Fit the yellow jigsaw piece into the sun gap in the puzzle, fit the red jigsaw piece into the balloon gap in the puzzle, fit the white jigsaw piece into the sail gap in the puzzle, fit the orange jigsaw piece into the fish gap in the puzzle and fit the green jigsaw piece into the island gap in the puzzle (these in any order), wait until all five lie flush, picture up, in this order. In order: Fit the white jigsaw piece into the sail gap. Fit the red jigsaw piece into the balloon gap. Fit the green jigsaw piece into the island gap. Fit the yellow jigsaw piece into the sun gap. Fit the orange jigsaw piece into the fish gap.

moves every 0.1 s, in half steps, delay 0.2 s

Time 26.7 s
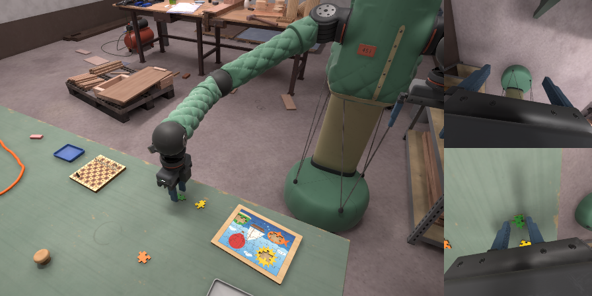C538 R465648385500600500541500591035e494612508 L629596400500600500410500543110e747579381

R504510500
R504508502
R502504502
R502500502
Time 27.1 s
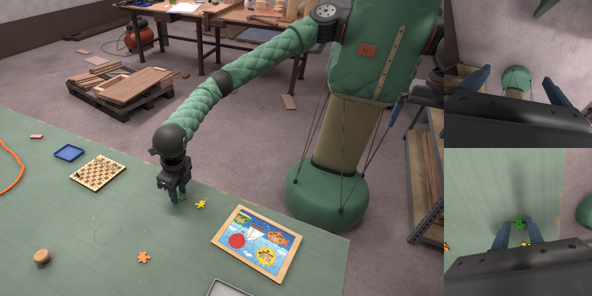C538 R465651385500600500541500591035e494613508 L629596400500600500410500543110e747579381

hold
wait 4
R504496500
hold
hold
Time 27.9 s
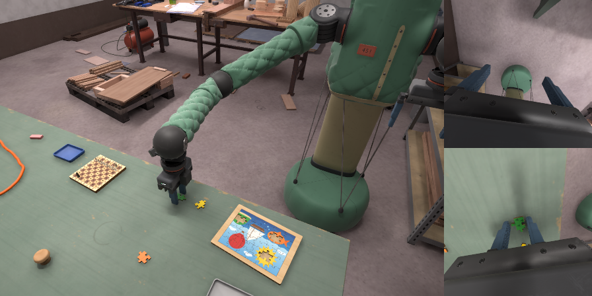C538 R465651385500600500541500591035e494613508 L629596400500600500410500543110e747579381

hold
R502496502500500500497
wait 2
R504496500500500500497
hold
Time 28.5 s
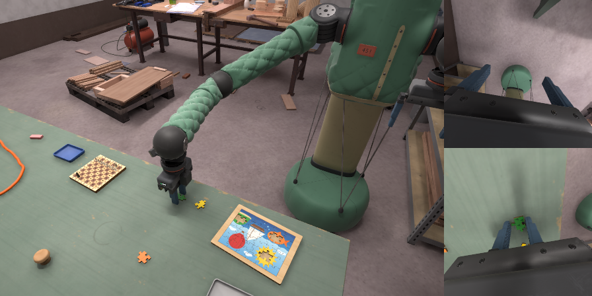C538 R465651385500600500541500591032e494613508 L629596400500600500410500543110e747579381

R502496502500500500496
hold
hold
hold
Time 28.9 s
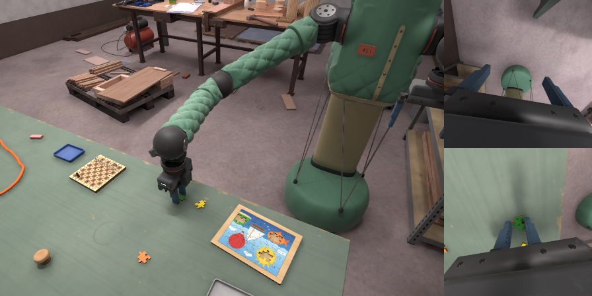C538 R465651385500600500541500591027e494613508 L629596400500600500410500543110e747579381

R506482499
R514470497
R541462484500504500500
R572466471500508500500
R595470461500510500500e530502451
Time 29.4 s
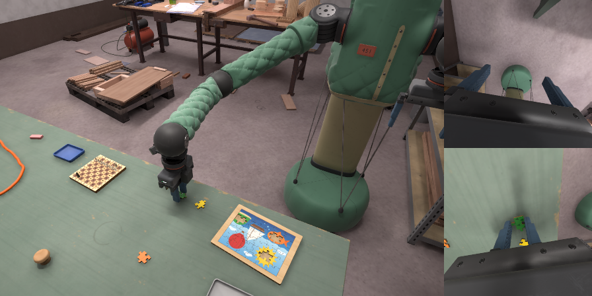C538 R469647384500600500542500591027e495612506 L629596400500600500410500543110e747579381

R601478459500510500500e532502449
R608484456500510500500
R605492458500512500500
R601496461500510500500
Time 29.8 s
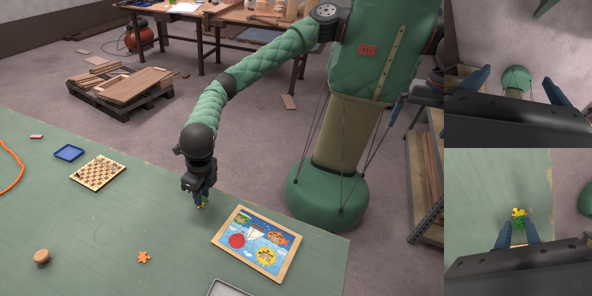C538 R489643375500600500548500588027e500614499 L629596400500600500410500544110e747579381

R593500463500510500500
R570506474500508500500
R551512481e529508467
R529516489500502498500e520504478
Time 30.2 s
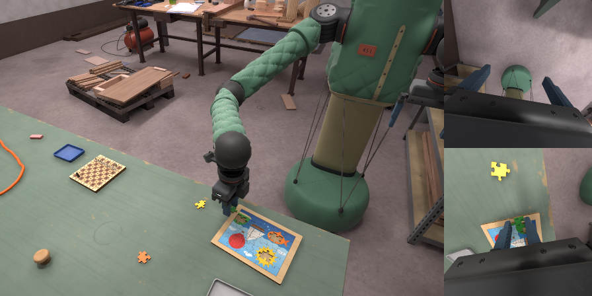C538 R508644367500600500555500584027e507617490 L629596400500600500410500543110e747579381

R512514497
R502512502
R502510502
hold
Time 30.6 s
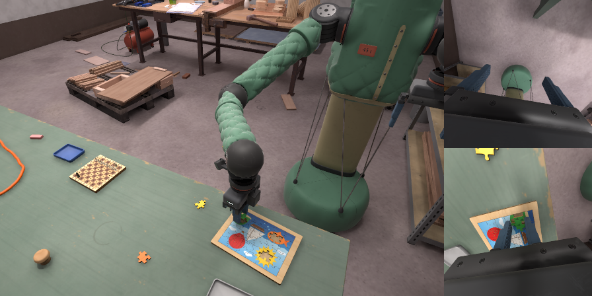C538 R512647365500600500555499583027e508618489 L630596400500600500410500543110e747579381

R500502502
hold
hold
hold
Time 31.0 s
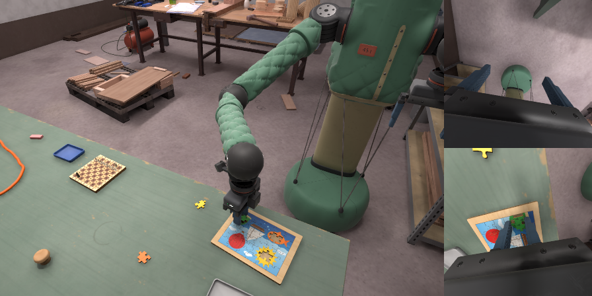C538 R512649365501600500555499583027e509619489 L629596400500600500410500543110e747579381

hold
hold
hold
hold
R500496504
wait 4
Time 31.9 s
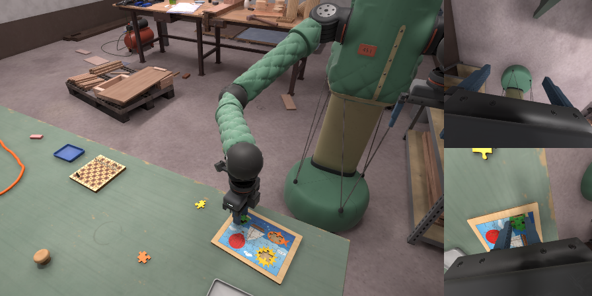C538 R512649365501600500555499583027e508619490 L629596400500600500410500543110e747579381

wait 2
R500500500
R500502500
R500504500
hold
R500500502
hold
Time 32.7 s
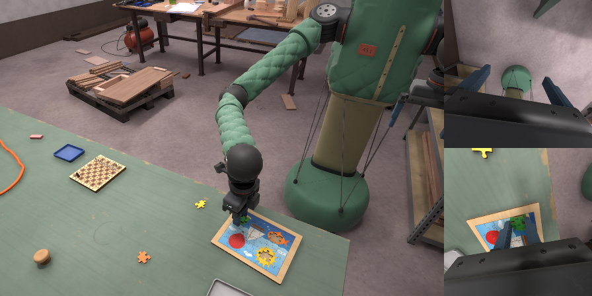C538 R512650365501600500555499583027e509619489 L629596400500600500410500543110e747579381

hold
hold
R500498502500500502503
hold
hold
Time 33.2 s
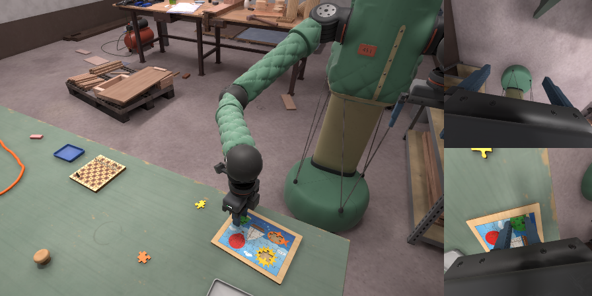C538 R512650365500600500555500583030e509620489 L629596400500600500410500543110e747579381

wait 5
R500486502500502500500
R495476507500504500510
R471468517498512500500
R446468529500522500500
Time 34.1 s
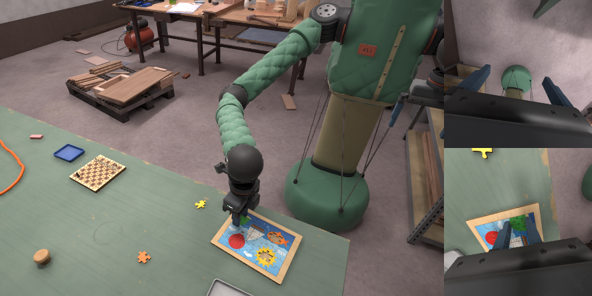C538 R511649365500600500556500583030e508619489 L629596400500600500410500543110e747579381

R423474541500530500500
R414484546500534498500e476490526
R408494548500536500500
R417500542500532500500
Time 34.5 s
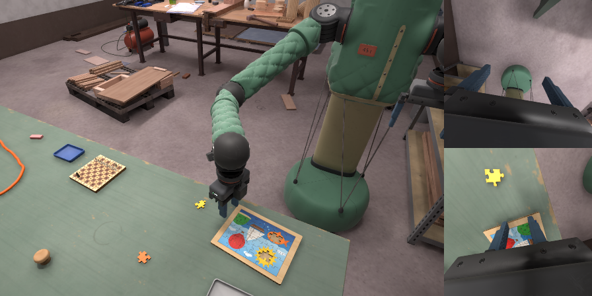C538 R499643371500600500569500572040e503617496 L630596400500600500410500543110e747579381

R443512531500522500500
R464520521500514500500
R487520509500508502500 L502498502
R496514504
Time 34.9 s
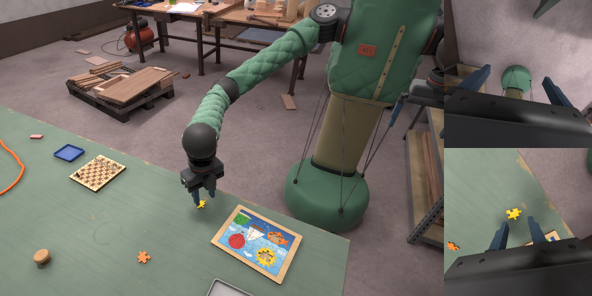C538 R484645379500600500582500557040e499618502 L629596400500600500410500543110e747579381

R502506500
R502500502
hold
hold
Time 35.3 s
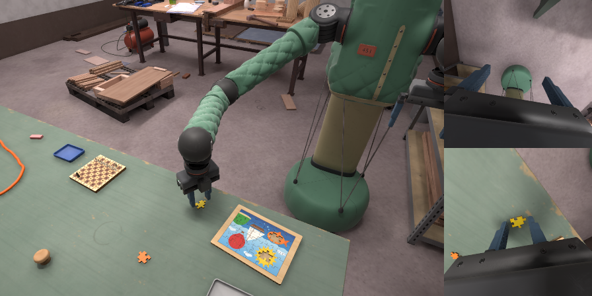C538 R482649379500600500584500555040e500619503 L629596400500600500410500544110e747579381

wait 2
R504494500
hold
R504494500
hold
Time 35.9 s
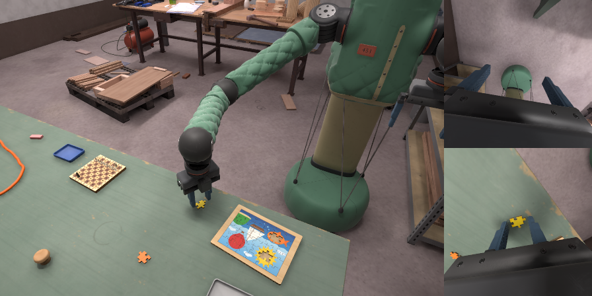C538 R483648379500600500584500555040e500619502 L629596400500600500410500543110e747579381

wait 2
R502504502
R502510502
R502512500
R502506500
